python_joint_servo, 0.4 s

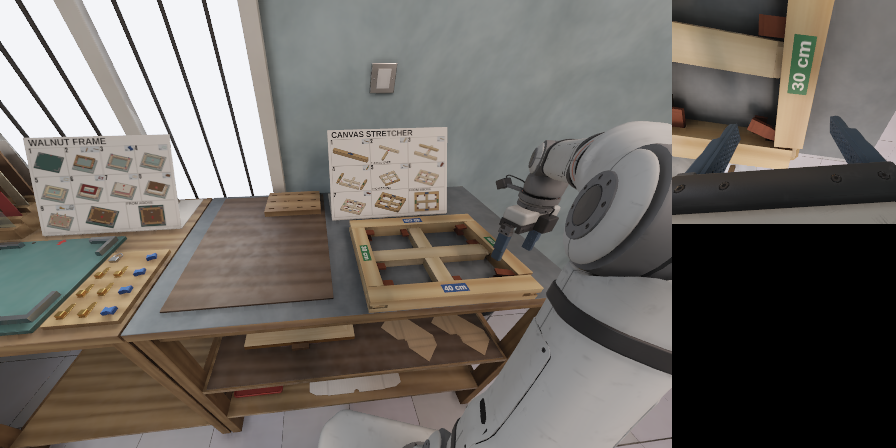R joints 22 13 94 -4 77 -52, 493 -195 75, -9 -4 -100, 51 -86 -1, 98. Torso joints 255. Base. Camera 9 166 461, 79 15 -60, 18 -98 0
arm.servo_j([0.389, 0.221, 1.639, -0.074, 1.351, -0.904])
arm.gripper.move(0.098)
torso.move(0.255)
base.move(0.000, 0.000, 0.000)

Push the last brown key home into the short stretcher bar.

arm.servo_j([0.439, 0.231, 1.688, -0.001, 1.230, -0.782])
